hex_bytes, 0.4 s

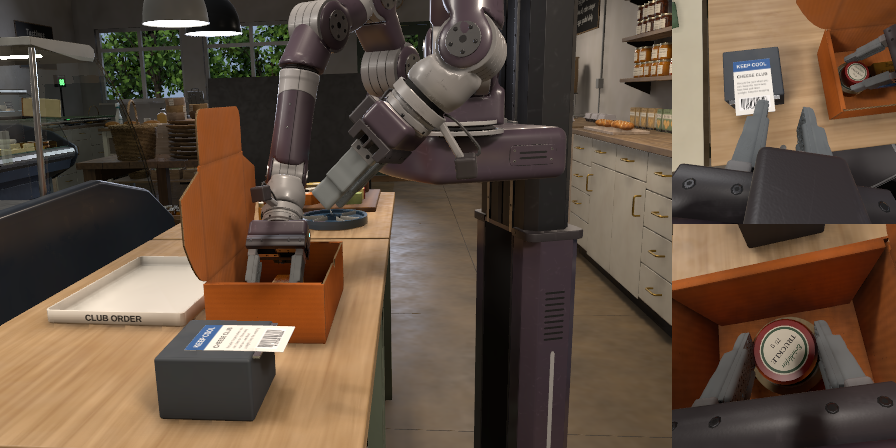R -107 297 899, -8 73 -68, -99 0 12, 57. L -7 113 715, -68 71 17, 36 12 92, 30. Base. Camera 351, -1 21 98, 100 3 0

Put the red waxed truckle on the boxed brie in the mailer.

8008048038008008002C4800800800800800800ADC800800800
